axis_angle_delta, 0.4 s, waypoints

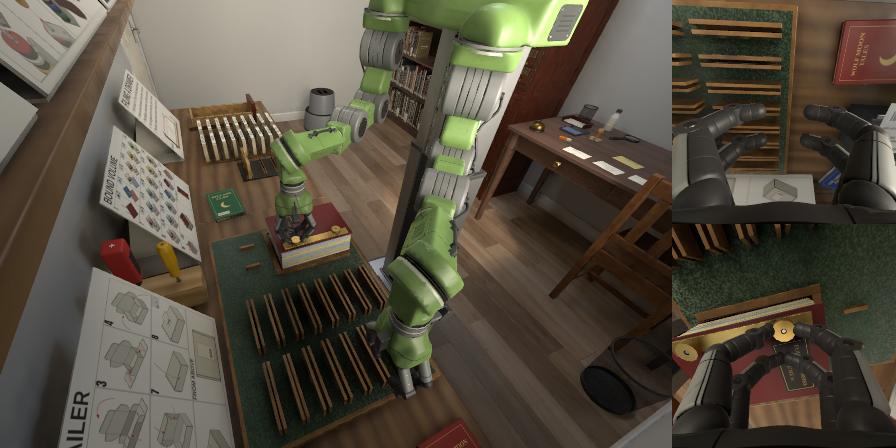R 485 126 114, 0 0 -100, 98 -20 0, 18, tips 18 -17 145, 18 17 146, -18 5 141, -18 -5 141. L 437 546 141, 0 1 -100, -1 100 1, 36, tips 18 27 131, 18 -26 131, -18 -26 130, -18 26 131. Base. Camera 655 717 695, -33 -67 -66, -91 40 5

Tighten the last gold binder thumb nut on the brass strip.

right position: -0.7 0.2 0.0; rotation: 0.00 0.00 -1.00 25.5; gripper: 0.3; thumb: 0.0 2.4 -1.2; index: 0.0 -3.5 -1.9; middle: 0.0 -2.0 -1.2; ring: 0.0 2.1 -1.2
left position: 0.0 0.0 0.0; rotation: -0.99 -0.14 -0.07 0.6; gripper: 3.6; thumb: 0.0 0.0 0.1; index: 0.0 -0.1 0.0; middle: 0.0 0.1 0.0; ring: 0.0 0.0 0.0
base: 0.0 0.0 0.0
